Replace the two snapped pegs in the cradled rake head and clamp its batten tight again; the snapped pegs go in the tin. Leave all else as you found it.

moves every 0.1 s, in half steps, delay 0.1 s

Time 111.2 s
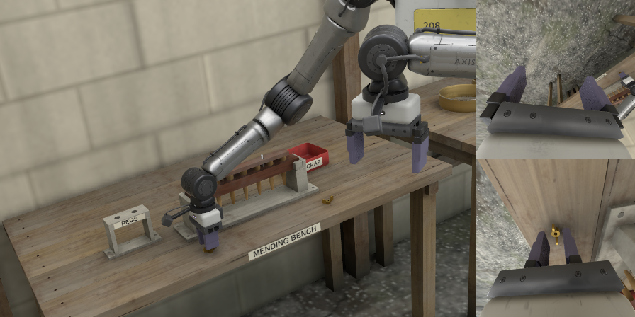C522 R454703600500600500452500588026e519620634 L546598474500600500418500557094e626559456

hold
R500502500
hold
hold
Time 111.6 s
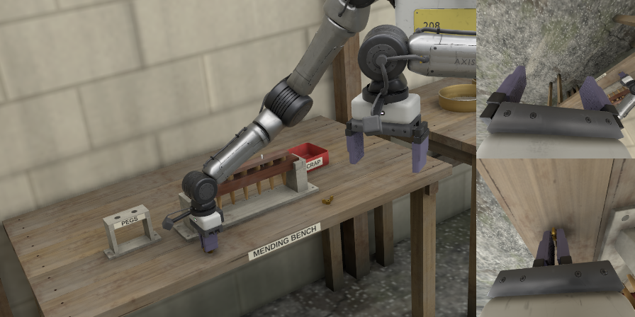C522 R454705600500600500452500588004e519620633 L546598474500600500418500557094e626559456

hold
hold
R500470500500474500500
R500438500500446500500
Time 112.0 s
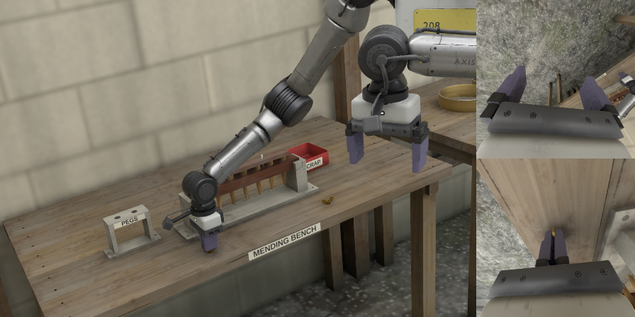C522 R454704600500600500451500587003e519621633 L546598474500600500418500557094e626559456

R499408504500416500500
R499398508500398498500
R505400523500386498500
R512412543500384498500
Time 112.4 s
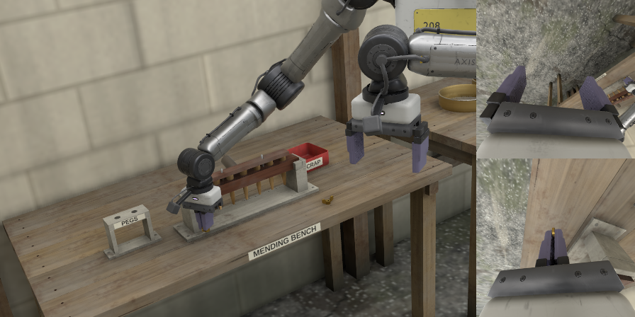C522 R454686601499600500409499542003e516612646 L546598474500600500418500557094e626559456

R520428568500384498500e483406593
R522438584500384498500e491400590
R525444589500388498500
R525446589500390500500
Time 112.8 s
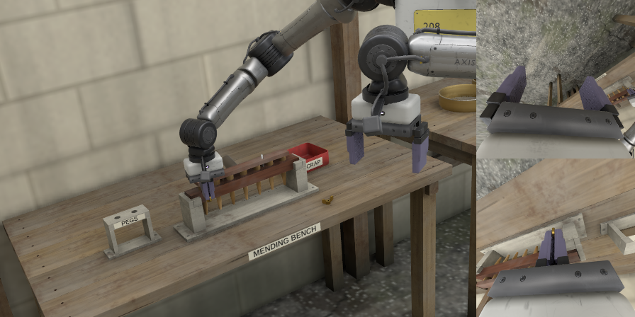C522 R458671616500600500408500462003e512593665 L546598474500600500418500557094e626559456

R525448587500392500500e515406564
R525450589500392498500e531424558
R525456587500394498500
R522462584500394500500e552460549
